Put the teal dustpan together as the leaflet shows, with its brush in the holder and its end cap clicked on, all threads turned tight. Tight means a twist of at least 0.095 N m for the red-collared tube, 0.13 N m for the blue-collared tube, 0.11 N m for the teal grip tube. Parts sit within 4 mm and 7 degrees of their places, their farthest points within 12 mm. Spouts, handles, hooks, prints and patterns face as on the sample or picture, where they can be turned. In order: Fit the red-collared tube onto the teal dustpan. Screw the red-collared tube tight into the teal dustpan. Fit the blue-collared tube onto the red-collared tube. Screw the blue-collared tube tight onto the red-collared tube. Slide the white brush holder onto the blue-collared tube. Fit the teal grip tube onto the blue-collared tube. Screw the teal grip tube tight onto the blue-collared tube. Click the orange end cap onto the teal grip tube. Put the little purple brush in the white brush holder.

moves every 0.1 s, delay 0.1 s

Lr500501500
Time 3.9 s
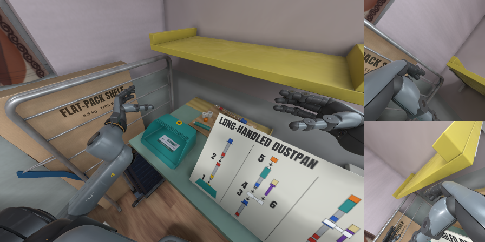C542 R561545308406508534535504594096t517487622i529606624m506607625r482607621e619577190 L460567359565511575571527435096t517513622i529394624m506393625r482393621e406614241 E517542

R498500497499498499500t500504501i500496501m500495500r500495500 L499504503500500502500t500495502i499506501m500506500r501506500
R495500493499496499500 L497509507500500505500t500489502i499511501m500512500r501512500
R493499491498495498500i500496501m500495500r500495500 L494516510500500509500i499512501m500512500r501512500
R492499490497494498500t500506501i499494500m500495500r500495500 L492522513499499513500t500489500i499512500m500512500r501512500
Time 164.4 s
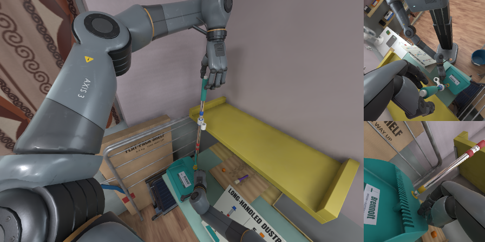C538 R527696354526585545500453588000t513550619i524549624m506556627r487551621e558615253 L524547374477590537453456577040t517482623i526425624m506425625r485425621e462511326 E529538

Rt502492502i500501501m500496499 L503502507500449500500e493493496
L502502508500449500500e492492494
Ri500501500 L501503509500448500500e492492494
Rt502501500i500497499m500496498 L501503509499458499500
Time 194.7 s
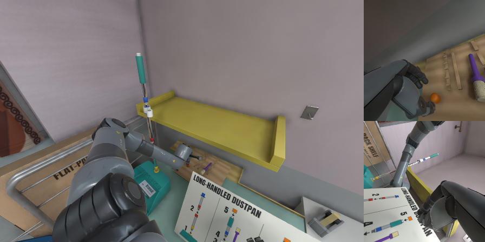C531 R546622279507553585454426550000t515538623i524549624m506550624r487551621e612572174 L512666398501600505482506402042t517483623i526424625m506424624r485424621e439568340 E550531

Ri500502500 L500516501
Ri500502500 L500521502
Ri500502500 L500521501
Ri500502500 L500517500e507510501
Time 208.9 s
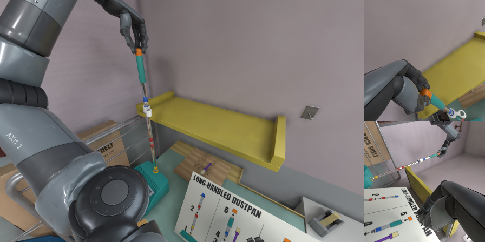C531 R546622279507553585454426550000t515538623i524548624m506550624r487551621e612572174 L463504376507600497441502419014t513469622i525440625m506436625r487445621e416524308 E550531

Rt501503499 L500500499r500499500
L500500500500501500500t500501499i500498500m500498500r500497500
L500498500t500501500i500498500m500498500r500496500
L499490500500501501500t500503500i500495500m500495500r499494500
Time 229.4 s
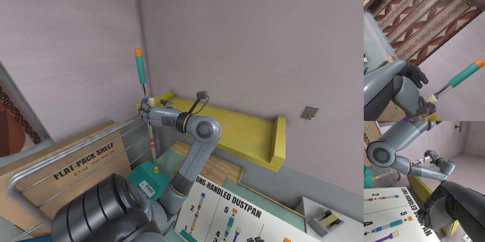C531 R546622279507553585454426550000t515538623i524548624m506550624r487551621e612572174 L477545354461499592592504539045t517485624i526423625m506423625r485424621e485625301 E550531

L526495476
L524495478
L519495483
L514497488500499500500
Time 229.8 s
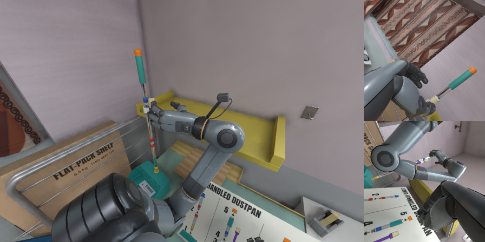C531 R546622279507553585454426550000t515538623i524548624m506550624r487551621e612572174 L488543344460499592591504540045t517484624i526422625m506423625r485422621e492624301 E550531

L507499494
hold
hold
hold
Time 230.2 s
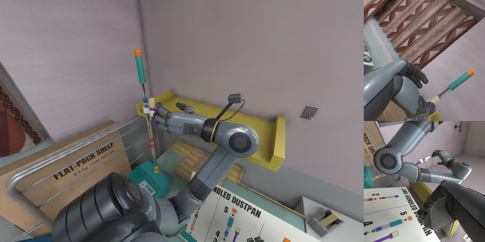C531 R546622279507553585454426550000t515538623i524548624m506550624r487551621e612572174 L490543342459499591591504541045t517484624i526422625m506423625r485422621e493623301 E550531

hold
L496503504499500499500
L491507509497500498500
L485511515495500497500
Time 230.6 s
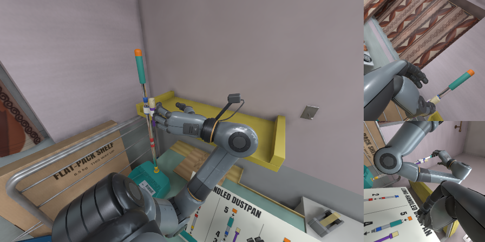C531 R546622279507552585454426550000t515538623i524548624m506550624r487551621e611572174 L489544343459501591591504541045t517484624i526422625m506423625r485422621e492624300 E550531

L480514520493500497500
L478517522492500497500
L477518523492500496500
L477518524492500496500
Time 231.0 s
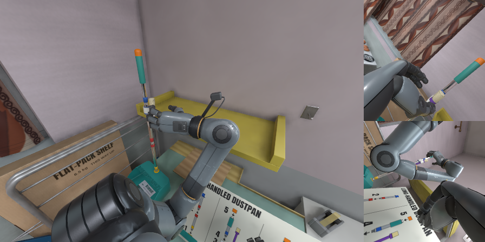C531 R546622279507553585454426550000t515538623i524548624m506550624r487551621e612572174 L481550352459512591591504541045t517484624i526422625m506423625r485422621e489625298 E550531

L478517524492500497500
L481513523494500498500
L484510522497500498500
L489507518
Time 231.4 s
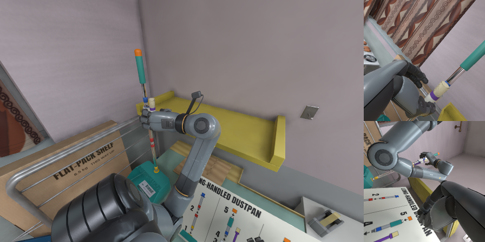C531 R546622279507553585454426550000t515538623i524548624m506550624r487551621e612572174 L472557362460523589591504540045t517484624i526422625m506422625r485422621e487626298 E550531

L493504513
L496501506
L499500502
hold
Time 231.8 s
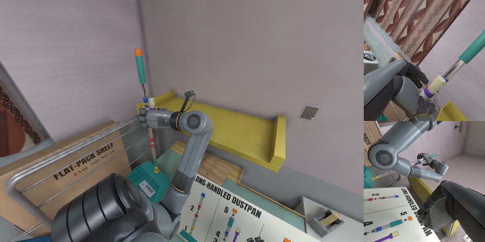C531 R546622279507553585454426550000t515538623i524548624m506550624r487551621e612572174 L469559367460523589592504540045t517484624i526422625m506422625r485422621e486626299 E550531

hold
L499500499
L498500498e495501500
L498500497
L498500497
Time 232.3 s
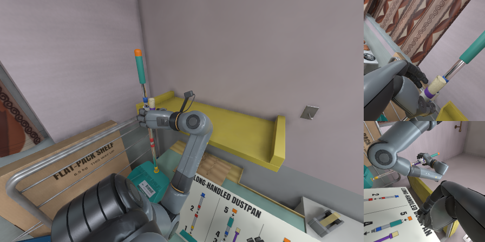C531 R546622279507553585454426550000t515538623i524548624m506550624r487551621e612572174 L468559366460523589592504540045t517484624i526422625m506422625r485422621e484626299 E550531

L498500498
L498499498
Ri500502500
L499500499
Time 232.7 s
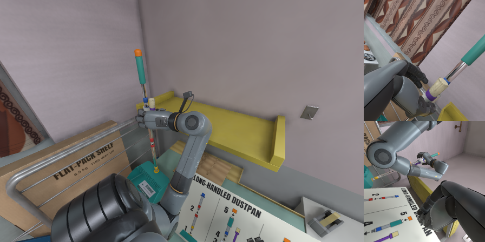C531 R546622279507553585454426550000t515538623i524548624m506550624r487551621e612572174 L468559366460523589592504540045t517484624i526422625m506422625r485422621e484627298 E550531

hold
hold
hold
L499500499
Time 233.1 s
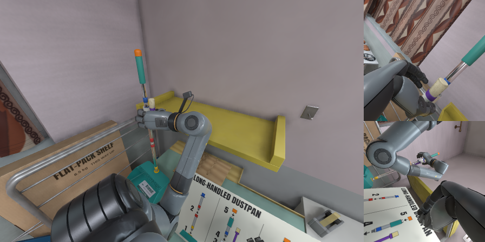C531 R546622279507553585454426550000t515538623i524548624m506550624r487551621e612572174 L467559365460523589592504540045t517484624i526422625m506422625r485422621e484627298 E550531

hold
L499500499
hold
hold
